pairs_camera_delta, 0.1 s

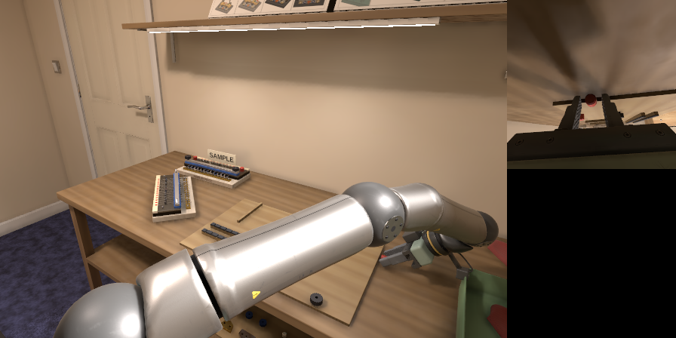R 359 237 807, -56 48 67, -61 30 -73, 32. Base. Camera 1343, 0 -92 -38

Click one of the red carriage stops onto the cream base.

position x=-1 y=+0 z=+1 grip=-32
